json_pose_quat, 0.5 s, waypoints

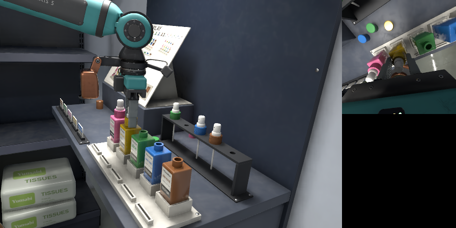R 667 -31 925, 0 0 -100, 16 -99 0, 39. Camera 650 -708 1165, 17 94 -31, 99 -15 9
{"arm": {"position": [0.667, -0.031, 0.925], "rotation": [0.000, -0.997, -0.082, 0.002], "gripper": 0.039}}

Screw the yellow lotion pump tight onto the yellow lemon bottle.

{"arm": {"position": [0.668, -0.031, 0.928], "rotation": [0.000, -0.938, -0.346, 0.001]}}
